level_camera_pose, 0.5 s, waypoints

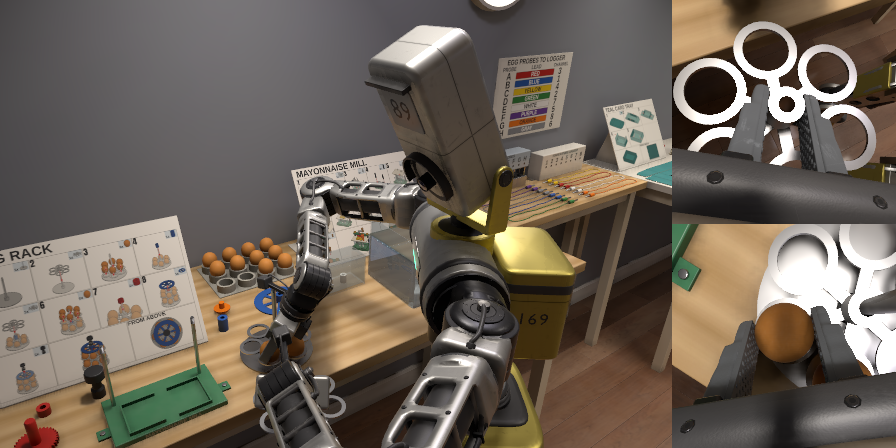R -139 692 886, -46 88 11, 24 0 97, 41. L -62 629 684, 2 70 72, 100 0 -3, 23. Base. Camera 1617, 0 41 91, 100 0 0
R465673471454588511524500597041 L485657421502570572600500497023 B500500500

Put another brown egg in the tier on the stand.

R465668471454588511524500597051 L485657421502570572600500497000
